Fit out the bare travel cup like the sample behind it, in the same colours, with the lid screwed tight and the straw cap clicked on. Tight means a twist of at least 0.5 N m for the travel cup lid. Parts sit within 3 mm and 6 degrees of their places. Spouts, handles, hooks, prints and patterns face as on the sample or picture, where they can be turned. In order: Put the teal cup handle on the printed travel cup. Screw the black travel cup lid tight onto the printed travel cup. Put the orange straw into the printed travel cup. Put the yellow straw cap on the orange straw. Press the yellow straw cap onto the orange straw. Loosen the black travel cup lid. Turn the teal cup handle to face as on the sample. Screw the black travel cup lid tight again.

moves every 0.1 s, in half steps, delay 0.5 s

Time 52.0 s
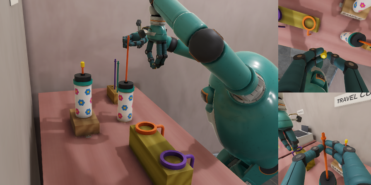C520 R493544520460512409409501540002t500490645i512509647m488509646e555561633 L519557484500600500444500583005t500512645i512490646m488490646e547527421

R497572499
R497558499
R498534501
hold
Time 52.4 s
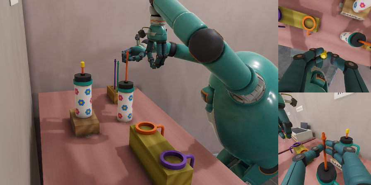C520 R493563520460512409408500540002t500490645i512509647m488508646e556569635 L519557484500600500444500583005t500512645i512490646m488490646e547527421

Ri500492497
hold
Rt500507497i500494497m500497498
R498502497t500505498i500495498m500498499
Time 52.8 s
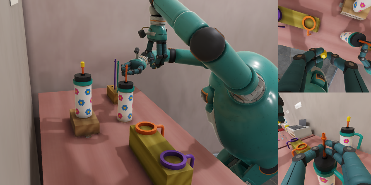C520 R492577520459511409409501541001t500490645i512509647m488507646e557578635 L519557484500600500444500583005t500512645i512490646m488490646e548526421

R497502495t500504499i500496499m500499500
Rt500501499i500499499
R499500498t500499500i500501500m500501500
Rt500498500i500502500m500502500 Li500510496
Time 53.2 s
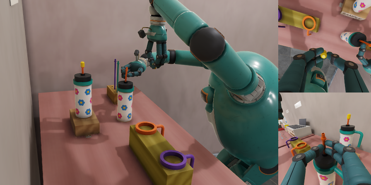C520 R492579520459512409409501541001t500490645i512509647m488507646e557579635 L519557484500600500444500583005t500512645i512490646m488490646e548526421

Rt500497500i500503500m500503500
Rt500496500i500504500m500504500
Rt500494500i500507500m500508500
Rt500495500
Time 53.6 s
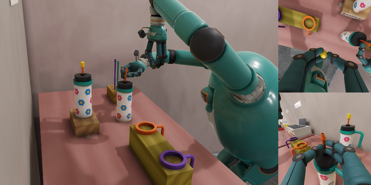C520 R492579520459512409409501541002t500489645i512509647m488508646e556579634 L519557484500600500444500583005t500512645i512490646m488490646e548526421

Rm500506500
hold
Rt500499500
hold
